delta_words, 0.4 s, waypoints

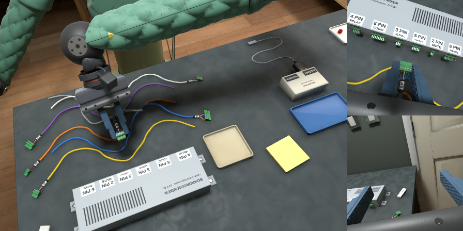R -487 437 295, 49 7 -87, -87 -1 -50, 110. L -152 543 329, 24 81 -53, -91 1 -41, 19. Camera 644, -4 83 56, 100 4 0

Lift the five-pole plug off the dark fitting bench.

R right 0 L left 2 tipaway 0 close 19
